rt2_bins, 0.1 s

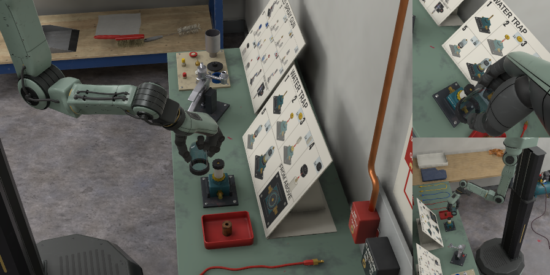R 478 -204 187, 1 -1 -100, 97 25 1, 41, tips 20 26 148, 31 86 150, 8 86 150, -14 52 67. Camera 261 -1350 1226, 16 75 -65, 97 -23 -3

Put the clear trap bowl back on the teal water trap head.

0 135 131 130 128 128 154 197 128 128 128 128 128 128 128 128 128 128 128 128
